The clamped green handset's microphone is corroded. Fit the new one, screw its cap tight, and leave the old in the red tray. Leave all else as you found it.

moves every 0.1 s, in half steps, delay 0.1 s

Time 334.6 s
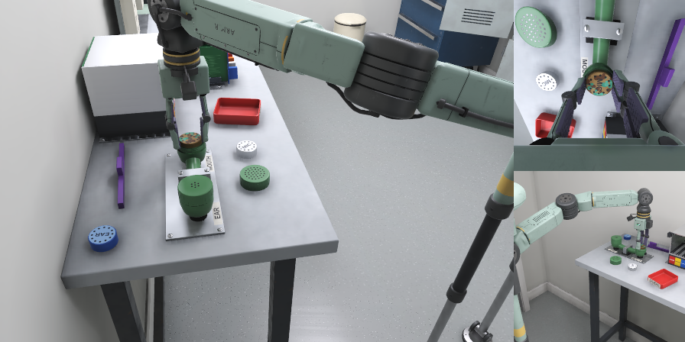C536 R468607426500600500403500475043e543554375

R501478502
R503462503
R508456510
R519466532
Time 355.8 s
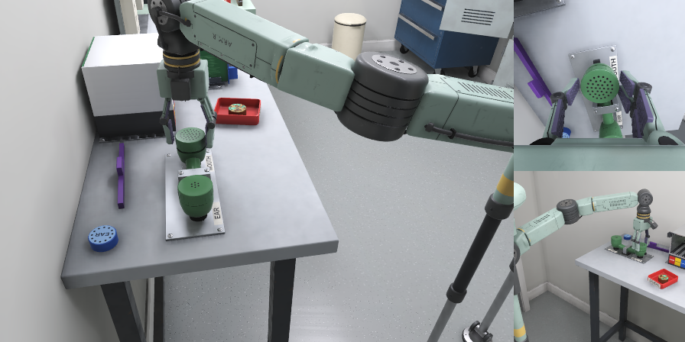C536 R468608426500600500598500519066e541560374

R501500502500386500500
R500500500500388500500
R500500500500386500500
R500500500500386500500
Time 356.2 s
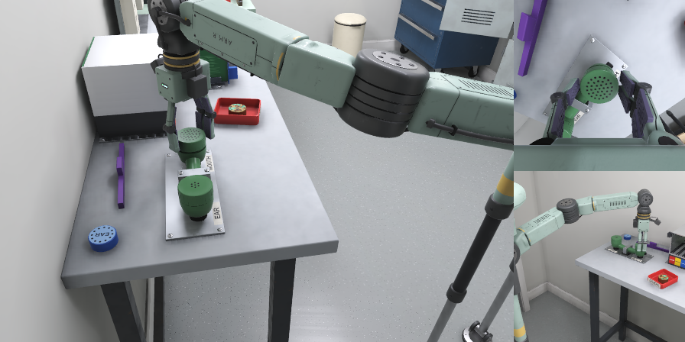C536 R468608426500600500552500586066e542559375

R500500500500386500500
R499500498500388500500
R500500500501388502500
R500500500501386502500
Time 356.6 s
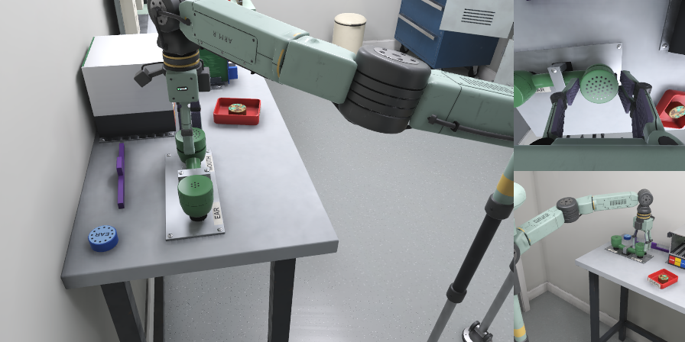C536 R468608426500600500471500596066e542558375

R502500499500388500500
R502500499502386499500e497502499
R500500500502388499500
R500500500500388500500
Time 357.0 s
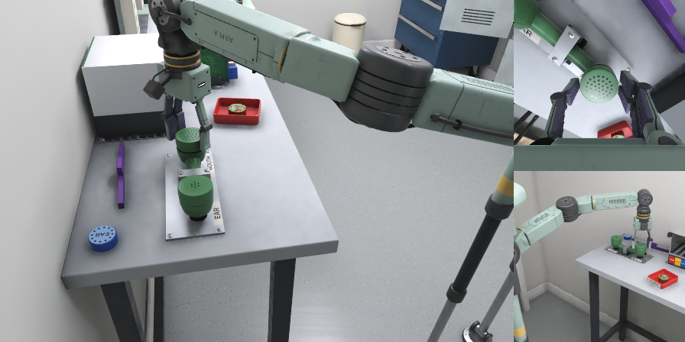C536 R468608425500600500406500533066e542558374

R500500500500386500500
R501500502500394500460
R499500498500434500460
R500500500500474500460
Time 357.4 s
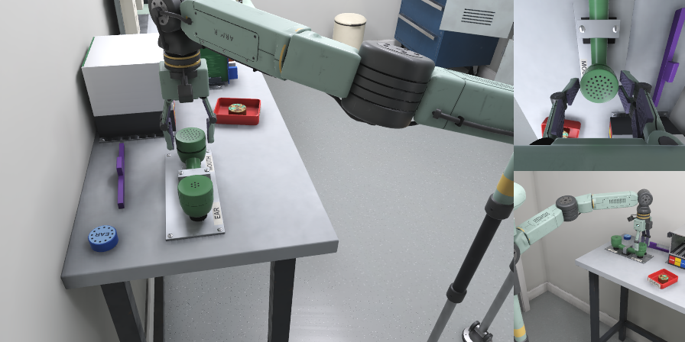C536 R468608426500600500403500474062e542556375

R500500500500496500460
R498500501500510500460
R498500501500548500490
R498500501500590500490
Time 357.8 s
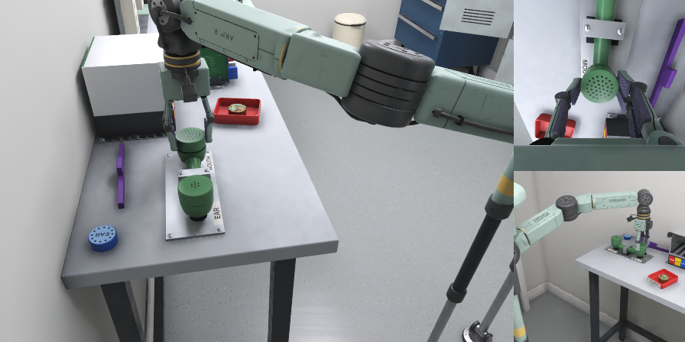C536 R468608426500600500400500494057e542557375

R498500501500610500490
R498500501500616500500
R498500501500616500500
R498500501500616500500
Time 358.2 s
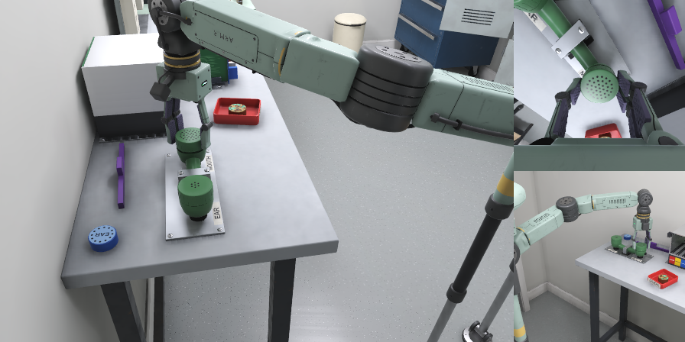C536 R468608426500600500422500562057e542558374

R498500501500614500500
R498500501500616500500
R500500500500616500500
R500500500500616500500
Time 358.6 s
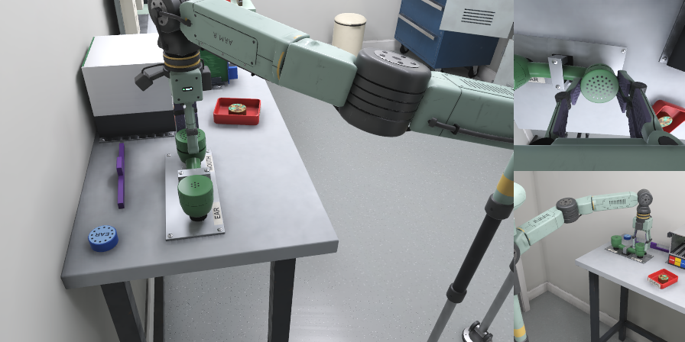C536 R468608426500600500494500600057e542559374

R500500500500614500500
R501500502500614500500
R500500500498612501500
R500500500498616501500
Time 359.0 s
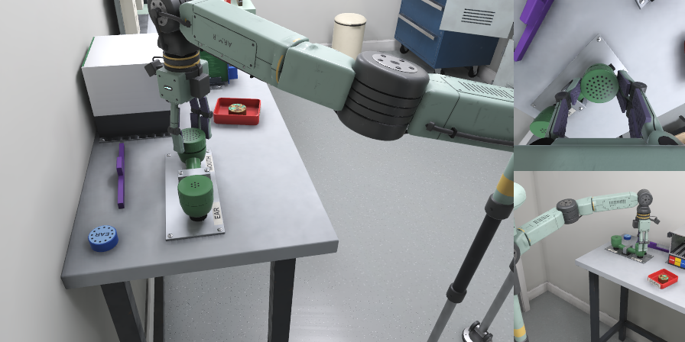C536 R468608426500600500577500564057e541561374

R500500500498614501500
R500500500500614500500
R500500500500614500500
R500500500498614501500
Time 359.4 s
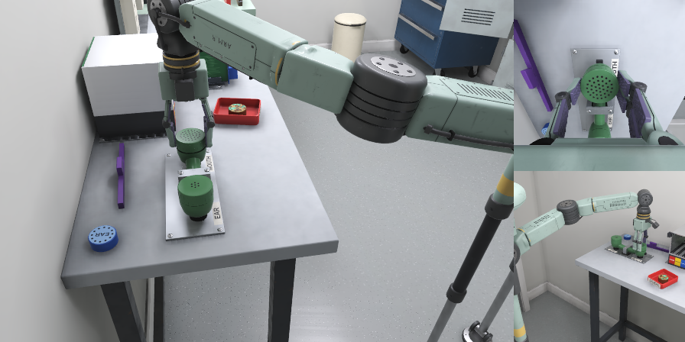C536 R468608426500600500600500496057e541562374

R500500500500614500500
R500500500501614502500
R500500500501616502500
R500500500500612500500
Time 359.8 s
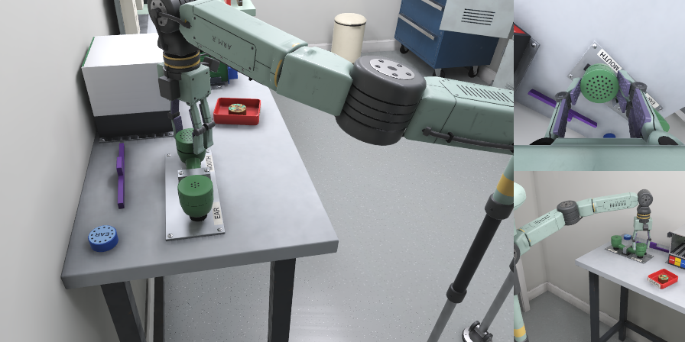C536 R468608426500600500556500417057e541562374

R500500500500614500500
R500500500500616500500
R499500498500616500500
R497500499500606500510
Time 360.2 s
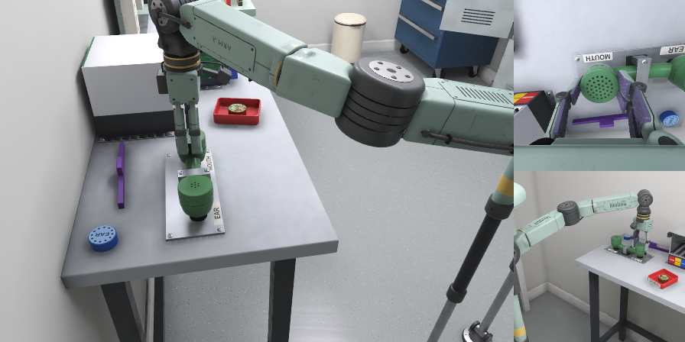C536 R468608426500600500477500403057e541563374

R498500501500570500509
R500500500500528500500
hold
hold
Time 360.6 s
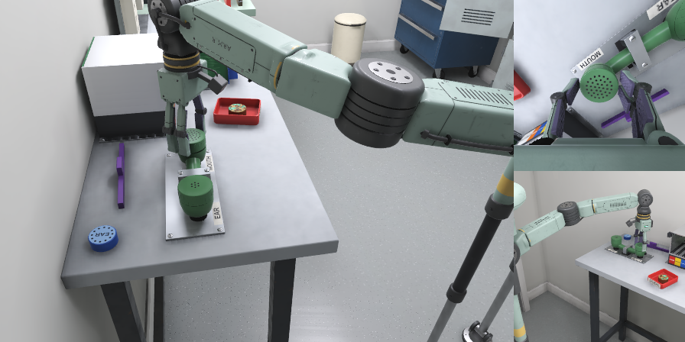C536 R468608426500600500457500410066e541563374

hold
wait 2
R500500500500456500500
R500500500500410500500
R501500502500390500500
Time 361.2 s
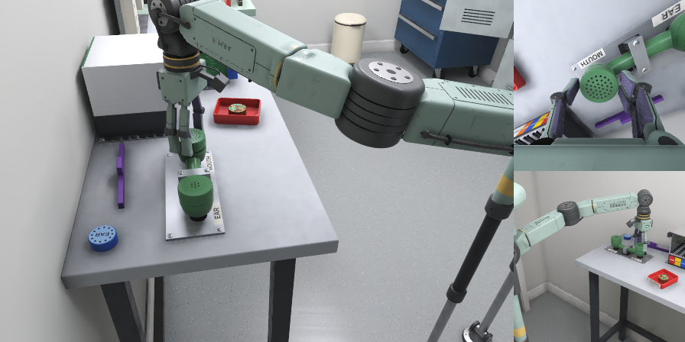C536 R468608426500600500497500400066e541563374

R501500502500390500500
R500502500501388502500
R500500500501390502500
R502500499500392500500
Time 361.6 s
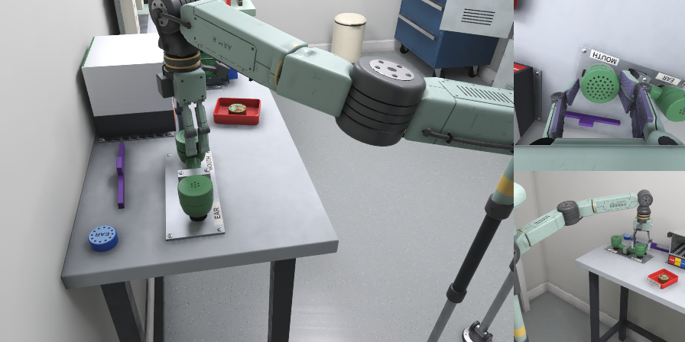C536 R468609426500600500563500422066e541562374

R500500500502390499500
R500500500502390499500
R499500498500390500500
R500500500500390500500
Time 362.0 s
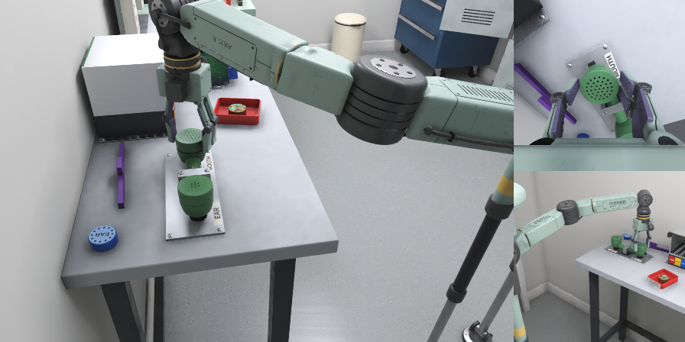C536 R468609426500600500600500492066e541561374

R500500500500392500500
R500500500500390500500
R500500500500392500500
R500500500500392500500
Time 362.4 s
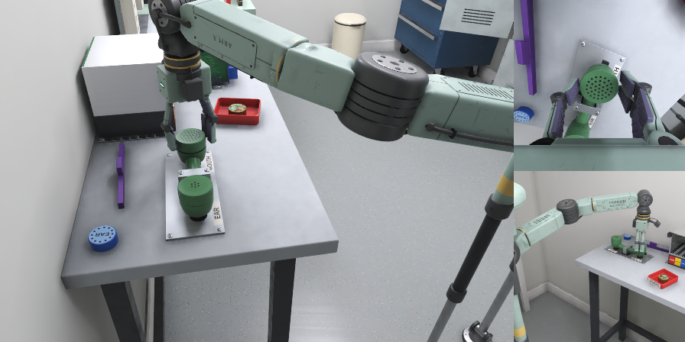C536 R468609426500600500575500566066e541560374

R500500500500390500500
R500500500500390500500
R500498500500392500500
R500500500500392500500
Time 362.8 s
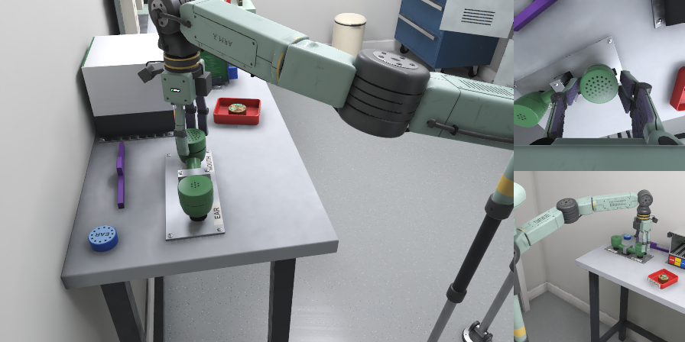C536 R468609426500600500504500600066e542559374

R500500500500390500500
R500500500500388500500
R500500500500388500500
R500500500500392500500
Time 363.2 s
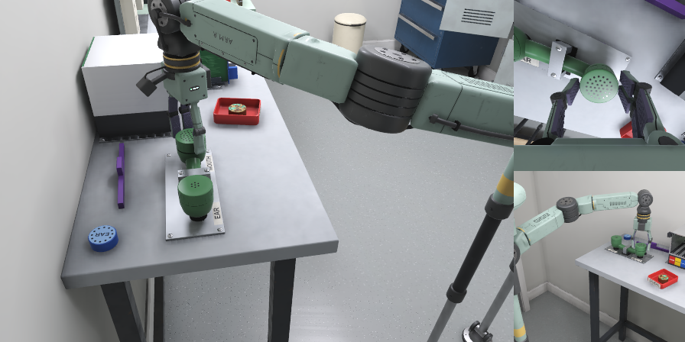C536 R468609426500600500430500571066e542558375

R500500500500392500500
R500500500500390500500
R500500500500390500500
R501500502501392502500
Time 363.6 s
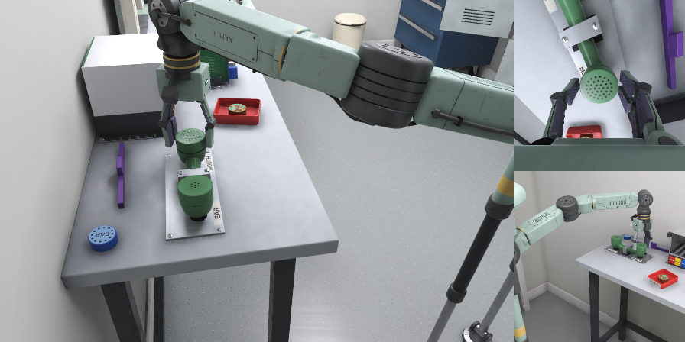C536 R468609426500600500400500499066e542556375

R500500500500398500460
R501500497500434500460
R500500500500474500460
R500500500500496500460
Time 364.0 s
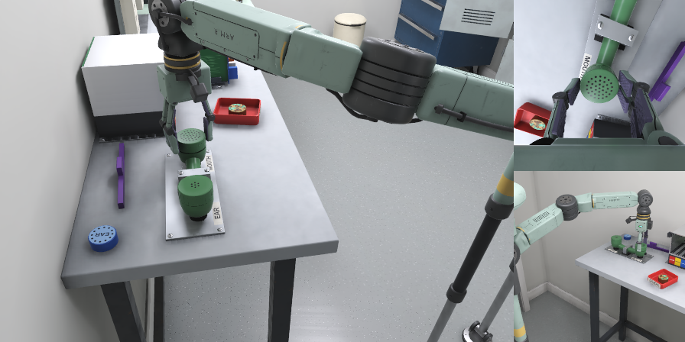C536 R468609426500600500413500451058e543555375

R500500500500508500490
R500500500500546500490
R500500500500584500490
R500500500500604500500
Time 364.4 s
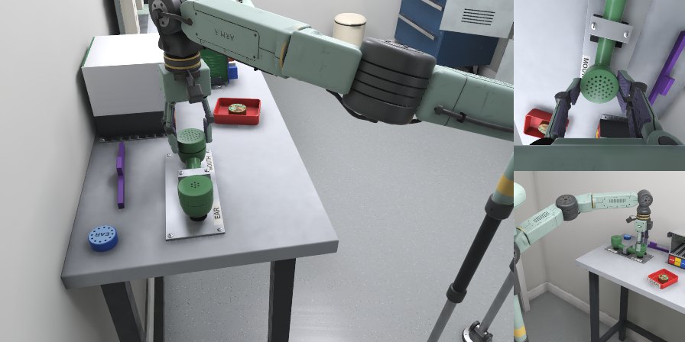C536 R468609426500600500400500491057e542556375

R500500500500606500500
R500500500500608500500
R501500502500610500500
R501500502500606500500
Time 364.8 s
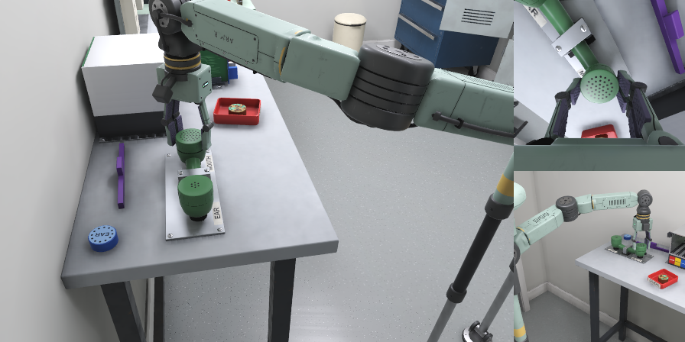C536 R468609426500600500417500556057e542557374

R501500502500606500500
R501500502500606500500
R501500502500606500500
R501500502500606500500
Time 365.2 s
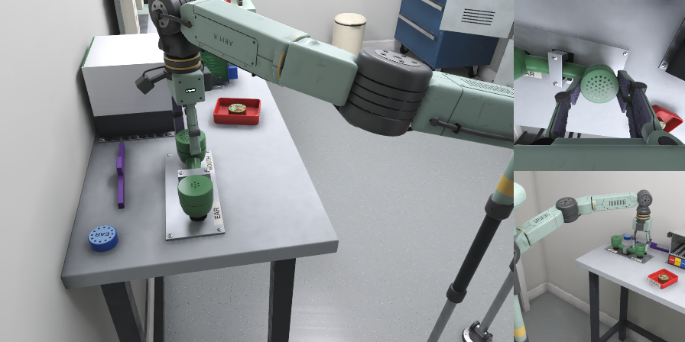C536 R468609426500600500491500600057e542559374

R501500502498610501500
R501500502498610501500
R501500502498606501500
R501500502498608501500
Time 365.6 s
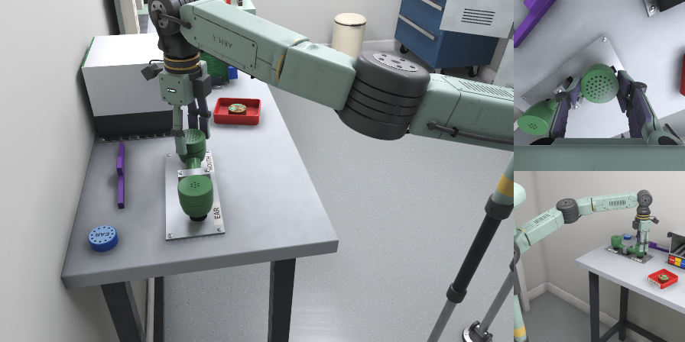C536 R468609426500600501565499576057e541560374

R501500502498608501500
R501500502498608501500
R501500502498608501500
R501500502498608501500
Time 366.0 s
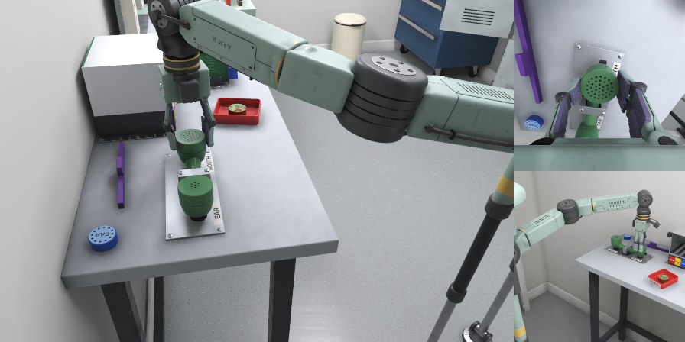C536 R468609426500600500598500518057e541561374

R501500502501608502500
R501500502501610502500
R501500502501608502500
R501500502501606502500
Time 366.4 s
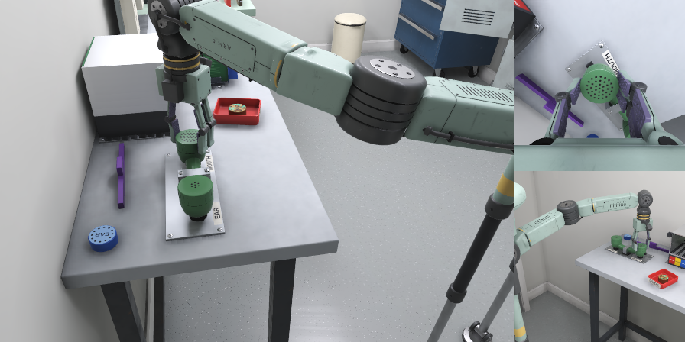C536 R468609426500600500576500435057e541562374

R501500502501604502500
R501500502501594502500
R500500500500582500500
R500500500500570500500
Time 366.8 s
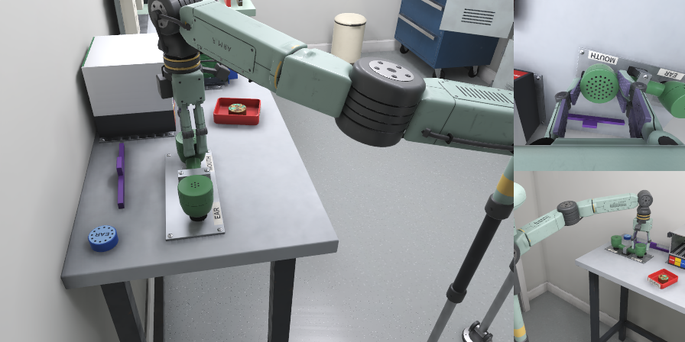C536 R468609426500600500526500403057e541563374

R500500500500562500500
R498500501500554500500
R498500501498544501500
R499500503501530502500
